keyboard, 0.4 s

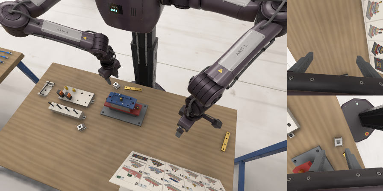R -193 762 540, 0 100 1, 63 0 78, 48. L 162 684 242, 0 100 0, -64 0 -77, 108. Base. Camera 857, -2 87 49, 100 3 0

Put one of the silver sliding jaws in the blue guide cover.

R> f40 w13 L> d93 f16 s12 q5
